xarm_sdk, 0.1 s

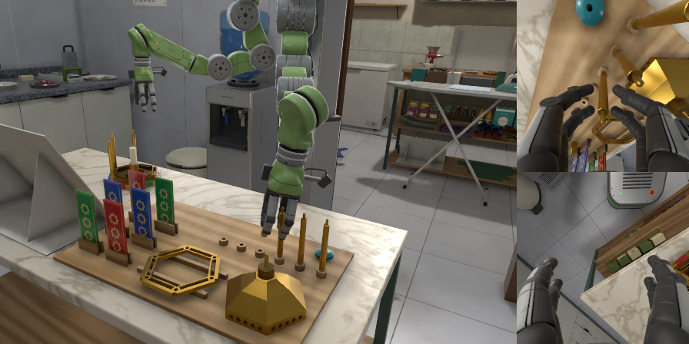R 451 -283 1001, 0 0 -100, 0 100 0, 126, tips 18 -74 147, 18 74 147, -18 74 147, -18 -74 147. L 363 645 916, 16 -8 -98, 40 92 -1, 26, tips 19 21 146, 18 -21 147, -18 -20 146, -18 20 146. Base. Camera 716 1288 1315, -41 -84 -35, -90 43 3
right.set_servo_cartesian([451.3, -283.2, 1001.1, -180.0, -0.1, 180.0])
right.set_gripper_position(850)
right.move_thumb(18.4, -73.8, 146.7)
right.move_index(18.4, 73.7, 146.7)
right.move_middle(-18.4, 73.7, 146.7)
right.move_ring(-18.4, -73.6, 146.7)
left.set_servo_cartesian([363.3, 645.0, 915.6, -179.4, 10.0, 156.4])
left.set_gripper_position(174)
left.move_thumb(18.6, 20.8, 146.3)
left.move_index(18.4, -20.9, 146.8)
left.move_middle(-18.4, -20.1, 146.4)
left.move_ring(-18.4, 20.2, 146.4)
base.move(0.0, 0.0, 0.0)

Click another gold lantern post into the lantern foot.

right.set_servo_cartesian([451.2, -283.3, 1001.1, -180.0, -0.1, 180.0])
left.set_servo_cartesian([363.3, 645.1, 886.3, -179.8, 10.1, 156.4])
left.move_thumb(18.6, 20.9, 146.2)
left.move_index(18.4, -21.3, 146.2)
left.move_middle(-18.4, -19.6, 146.1)
left.move_ring(-18.4, 20.8, 146.2)
base.move(-0.1, 0.0, 0.0)
